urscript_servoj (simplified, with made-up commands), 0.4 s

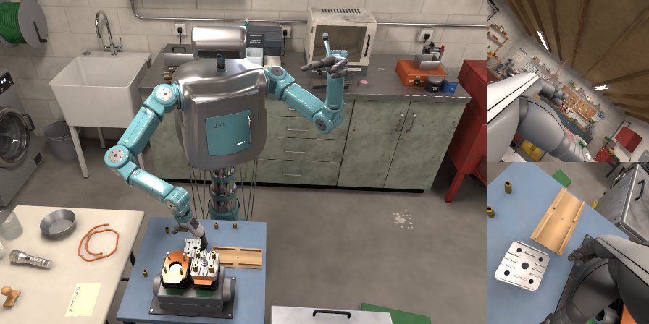R joints 54 50 -66 93 68 -72 -14, 442 -281 901, -25 -34 -91, 54 72 -42, 96, tips 15 -12 123, 21 106 124, 4 106 125. L joints 75 22 -4 108 56 -69 85, 512 152 1552, 27 -96 5, -92 -28 -27, 96, tips 15 12 123, 21 -106 124, 4 -106 125. Torso joints 393. Base. Camera 1383 -418 2015, -73 28 -62, 36 93 0
right: servoj([0.9438, 0.8706, -1.1504, 1.6262, 1.1856, -1.2550, -0.2520])
right: rq_move(0)
right: set_thumb([0.015, -0.012, 0.123])
right: set_index([0.021, 0.106, 0.124])
right: set_middle([0.004, 0.106, 0.125])
left: servoj([1.3024, 0.3835, -0.0779, 1.8782, 0.9723, -1.1964, 1.4905])
left: rq_move(0)
left: set_thumb([0.015, 0.012, 0.123])
left: set_index([0.021, -0.106, 0.124])
left: set_middle([0.004, -0.106, 0.125])
set_torso([0.393])
set_base([0.000, 0.000, 0.0000])

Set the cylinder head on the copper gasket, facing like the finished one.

right: servoj([0.7466, 0.9798, -1.0752, 1.8342, 0.9209, -1.0661, 0.3700])
right: rq_move(1)
right: set_thumb([0.015, -0.012, 0.122])
right: set_index([0.021, 0.106, 0.125])
right: set_middle([0.004, 0.107, 0.126])
